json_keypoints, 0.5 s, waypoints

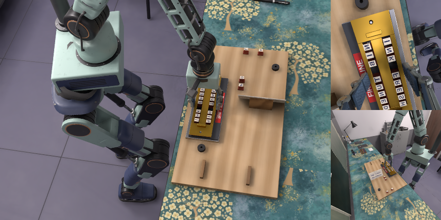R 359 -159 62, 0 0 -100, -97 25 0, 71. Camera 319 -952 1270, -6 54 -84, 99 -5 -11
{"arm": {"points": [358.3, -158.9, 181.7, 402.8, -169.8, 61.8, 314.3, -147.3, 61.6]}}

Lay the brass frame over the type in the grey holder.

{"arm": {"points": [358.1, -160.8, 175.7, 410.0, -174.2, 55.8, 306.9, -147.0, 55.6]}}
